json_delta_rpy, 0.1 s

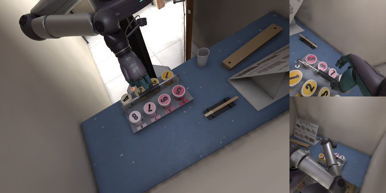R 420 -70 225, 1 0 -100, 100 2 1, 50, tips 15 14 125, 24 79 125, 6 79 125, -10 40 66, -21 40 59. Base. Camera 733 -88 697, -47 -2 -88, 43 87 -25

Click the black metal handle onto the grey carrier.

{"done": true}
